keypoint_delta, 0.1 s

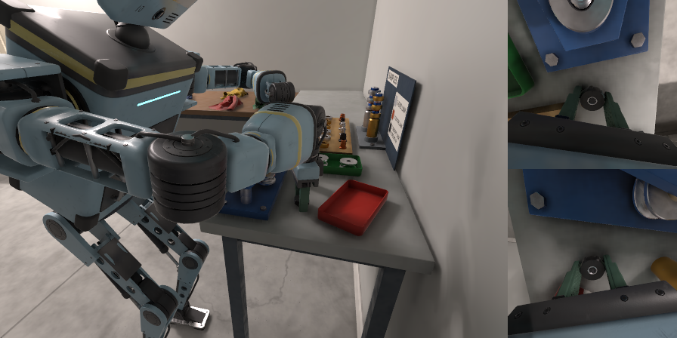R 107 362 533, 1 100 0, -5 0 100, 38. L 89 362 874, 0 100 0, -74 0 67, 39. Base. Camera 374, -2 45 89, 100 4 0

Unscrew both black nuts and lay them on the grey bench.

R499504500501500484499500516 L500502500488500511511500490 B500500500
